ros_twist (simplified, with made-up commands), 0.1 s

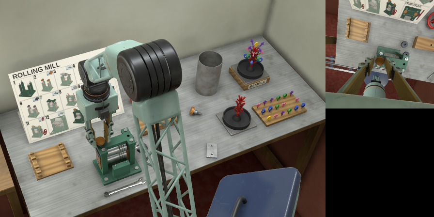R 33 -599 199, 0 0 -100, -100 -4 0, 43. Base. Camera 411 469 1611, -34 -58 -74, -88 47 4

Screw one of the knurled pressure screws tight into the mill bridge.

twist: {linear: {x: 0.000, y: 0.000, z: 0.000}, angular: {x: 0.00, y: 0.00, z: 1.51}}
gripper: {position: 0.043}
cmd_vel: {linear: {x: 0.000, y: 0.000}, angular: {z: 0.00}}
